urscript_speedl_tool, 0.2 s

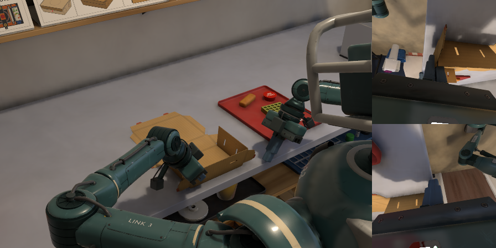R 231 770 1009, -42 84 -34, 63 0 -78, 0. L 37 749 906, 41 81 42, -55 -15 82, 1. Base. Camera 789, 0 55 84, 100 0 0

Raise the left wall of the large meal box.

speedl(in_tool([0.000, 0.000, 0.000, 0.00, 0.00, 0.00]), a=5) # right
rq_move(255) # right
speedl(in_tool([0.000, 0.002, 0.001, 0.01, -0.02, -0.01]), a=5) # left
rq_move(254) # left
set_base([0.000, 0.000, 0.00])
